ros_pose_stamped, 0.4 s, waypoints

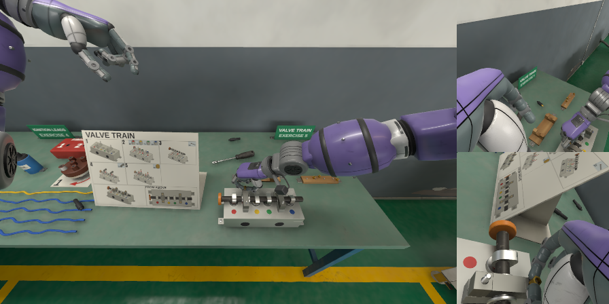R 432 -59 108, 2 3 -100, 45 89 4, 0, tips 17 36 106, 21 55 108, 7 45 63, -10 43 56. L 462 224 487, -41 -49 -77, -77 64 0, 25, tips 15 -19 125, 15 -75 125, 6 -43 74, -10 -40 66. Base. Head 0 42. Camera 118 1 575, 74 0 -67, 0 -100 0
right_pose: {position: {x: 0.4319, y: -0.0592, z: 0.1083}, orientation: {x: 0.229, y: 0.973, z: 0.019, w: 0.006}}
right_gripper: {position: 0.0000}
right_thumb: {thumb_x: 0.0166, thumb_y: 0.0360, thumb_z: 0.1057}
right_index: {index_x: 0.0210, index_y: 0.0550, index_z: 0.1076}
right_middle: {middle_x: 0.0065, middle_y: 0.0447, middle_z: 0.0628}
right_ring: {ring_x: -0.0101, ring_y: 0.0427, ring_z: 0.0557}
left_pose: {position: {x: 0.4620, y: 0.2243, z: 0.4872}, orientation: {x: 0.400, y: -0.853, z: 0.142, w: 0.305}}
left_gripper: {position: 0.0250}
left_thumb: {thumb_x: 0.0149, thumb_y: -0.0190, thumb_z: 0.1249}
left_index: {index_x: 0.0147, index_y: -0.0747, index_z: 0.1255}
left_middle: {middle_x: 0.0064, middle_y: -0.0433, middle_z: 0.0744}
left_ring: {ring_x: -0.0099, ring_y: -0.0402, ring_z: 0.0658}
base: {forward: 0.0000, left: 0.0000, turn_left: 0.000}
head: {pan: -0.001, tilt: 0.739}

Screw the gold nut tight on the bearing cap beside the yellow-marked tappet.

right_pose: {position: {x: 0.4309, y: -0.0603, z: 0.1076}, orientation: {x: 0.392, y: 0.920, z: 0.018, w: 0.007}}
right_thumb: {thumb_x: 0.0197, thumb_y: 0.0440, thumb_z: 0.1018}
right_index: {index_x: 0.0209, index_y: 0.0469, index_z: 0.1033}
right_middle: {middle_x: 0.0065, middle_y: 0.0448, middle_z: 0.0629}
right_ring: {ring_x: -0.0101, ring_y: 0.0423, ring_z: 0.0559}
left_pose: {position: {x: 0.4615, y: 0.2236, z: 0.4882}, orientation: {x: 0.400, y: -0.853, z: 0.143, w: 0.304}}
left_gripper: {position: 0.0249}
left_thumb: {thumb_x: 0.0150, thumb_y: -0.0190, thumb_z: 0.1249}
left_index: {index_x: 0.0146, index_y: -0.0745, index_z: 0.1254}
left_middle: {middle_x: 0.0063, middle_y: -0.0434, middle_z: 0.0746}
base: {forward: 0.0001, left: 0.0001, turn_left: 0.000}
head: {pan: -0.002, tilt: 0.738}
